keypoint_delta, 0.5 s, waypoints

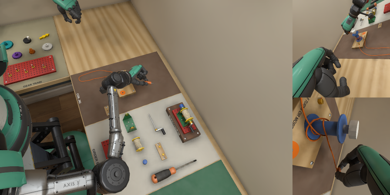R 42 724 498, 75 67 -2, 1 1 100, 0, tips 16 40 124, 16 59 125, 7 45 63, -10 43 56, -22 42 51. L -305 615 747, 23 97 -13, -86 26 44, 14, tips 18 -27 106, 17 -67 107, 6 -44 74, -10 -40 66, -22 -40 59. Base. Camera 785, 5 87 50, 100 -6 0

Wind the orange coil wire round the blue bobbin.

R486499573501501502501500502t502525489i505474488m500499500r500500501l501499501 L500500500497502502505499498t499500501i500500501m500500499r500500500l501500500 B500500500
